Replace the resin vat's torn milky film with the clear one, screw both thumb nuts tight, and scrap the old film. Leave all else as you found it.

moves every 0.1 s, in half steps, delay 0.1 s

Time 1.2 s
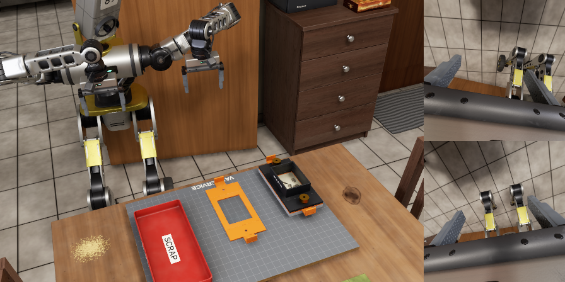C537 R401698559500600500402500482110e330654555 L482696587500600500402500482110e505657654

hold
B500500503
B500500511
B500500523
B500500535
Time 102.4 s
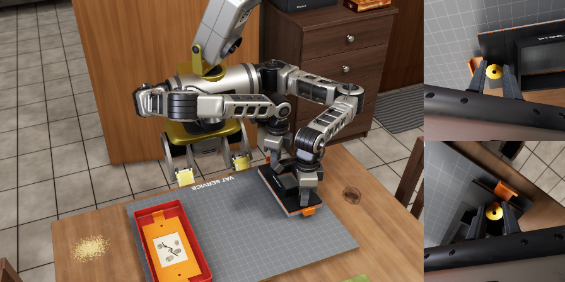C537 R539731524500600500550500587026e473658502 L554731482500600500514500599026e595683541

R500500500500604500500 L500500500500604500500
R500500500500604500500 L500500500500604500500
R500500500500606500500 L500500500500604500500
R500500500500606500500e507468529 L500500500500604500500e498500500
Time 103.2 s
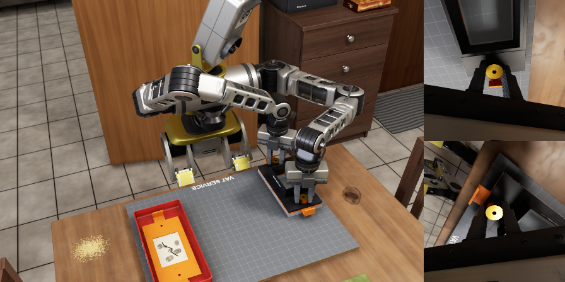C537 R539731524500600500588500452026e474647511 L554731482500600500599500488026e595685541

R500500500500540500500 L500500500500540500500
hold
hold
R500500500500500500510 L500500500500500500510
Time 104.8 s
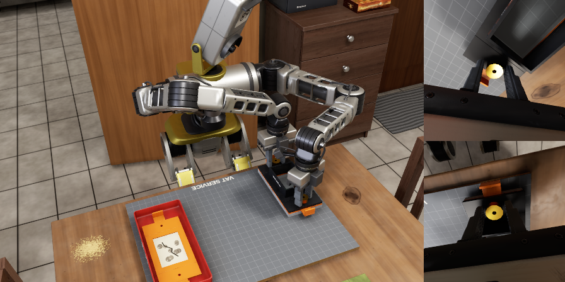C537 R539731524500600500588500547036e473653505 L554731482500600499564500577036e595684541

R500500502500386500500 L500500500500388500500
R500500500500386500500 L500498500500386500500
R500500498500388500500e499520486 L500498500500386500500
R500502500500388500500 L500502500500388500500
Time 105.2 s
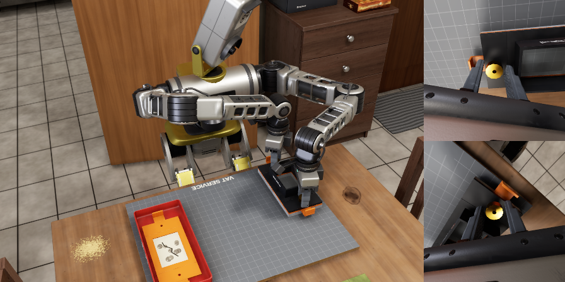C537 R539731524500600500524500597036e472660501 L554731482501600500486500599036e595683541

R500500502500388500500 L500502500500388500500
R498500500500388500500 L500502500500388502500
R500500500500388500500 L500498500500388502500e500496500
R500500500500388500500 L500498500500386500500
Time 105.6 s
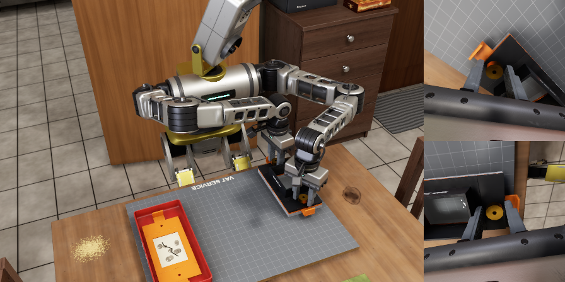C537 R539731524500600500445500584036e472665498 L554731482500600500418500557036e595683541

R500500500500386500500 L500498500500386500500
R500500500500386500500 L500500500500388500500e500490502
R500500500500388500500 L500500500500388500500
R500500500500388500500e500512496 L500500500500386500500
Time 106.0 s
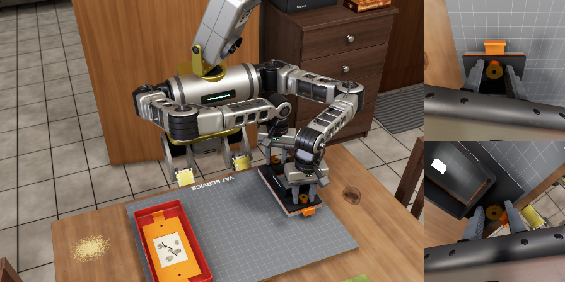C537 R539731524500600500401500515036e472670497 L554731482500600500403500478036e595682541

R500500500500388500500 L500500500500386502500
R500500500500388500500 L500500500500388502500
R500500500500388500500 L500500500500388500500
R500500500500394500500 L500500500500396500500e498490500
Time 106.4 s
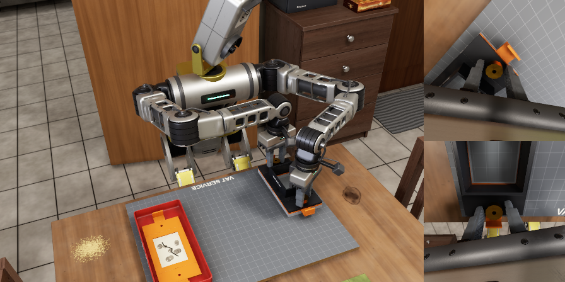C537 R539731524500600500422500438036e472673496 L554731482499600500451500413036e595681541

R500500500500432500500 L500500500500434500500
L500500500500474500500
hold
R500500500500500500464 L500500500500500500464
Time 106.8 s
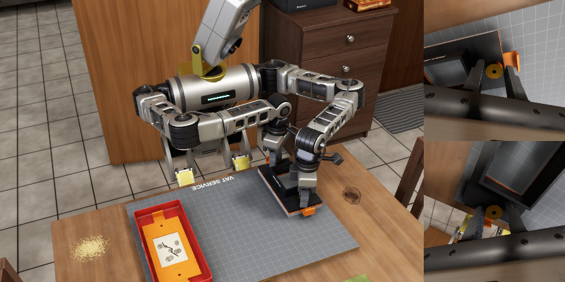C537 R539731524500600500453500412036e473675495 L554731482500600500490500401036e595680541

hold
hold
hold
R500500500500508500500 L500500500500508500500
R500500500500546500500 L500500500500546500500
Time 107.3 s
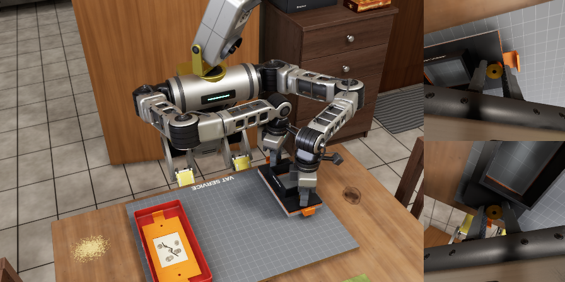C537 R539731524500600500453500412027e473675495 L554731482500600500489500401027e595680541

R500500500500588500500 L500500500500588500500
R500500500500608500500 L500500500500610500500
R500500500500612500500e498478504 L500500500500614500500
R500500500500614500500 L500500500500612500500
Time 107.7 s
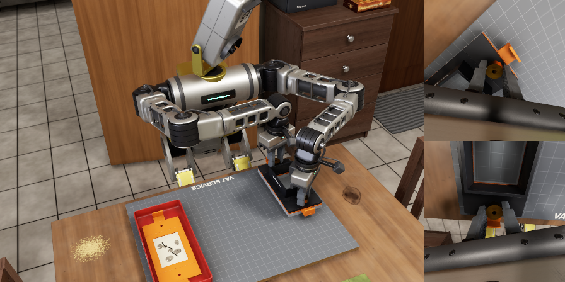C537 R539731524500600500415500448027e472674496 L554731482500600500440500420027e595681541

R500500500500614500500 L500500500500612500500e500500500
R500500500500612500500 L500500500500612500500
R500500500500612500500 L500500500500614500500
R500500500500614500500 L500500500500614500500
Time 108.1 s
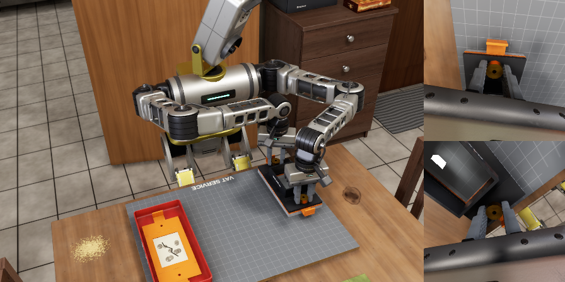C537 R539731524500600500404500528027e472669497 L554731482500600500400500490027e595682541

R500500500500614500500 L500500500500612500500e498498498
R500500500500612500500 L500500500500612500500
R500500500500612500500e501472512 L500500500500614500500
R500500500500612500500 L500500500500614500500
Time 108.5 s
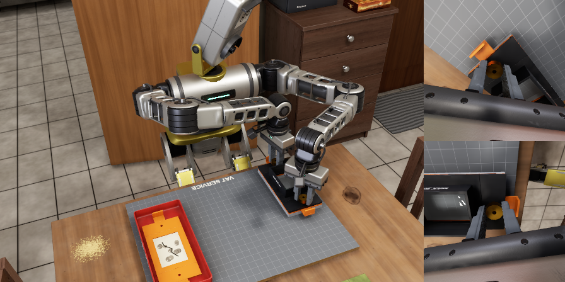C537 R539731524500600500456500590027e472665498 L554731482500600500426500567027e595682541

R500500500500614500500 L500500500500612500500
R500500500500614500500 L500500500500612500500e500500500
R500500500500612500500 L500500500500614500500
R500500500500612500500 L500500500500614500500
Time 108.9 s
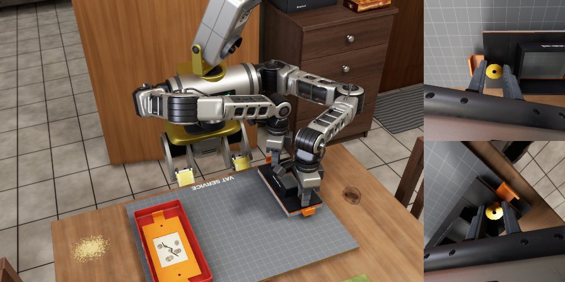C537 R539731524500600500537500593027e472659501 L554731482500600500499500600027e595683541

R500500500500612500500 L500500500500612500500e500500500
R500500500500614500500e504466522 L500500500500612500500
R500500500500614500500 L500500500500614500500
R500500500500612500500 L500500500500614500500
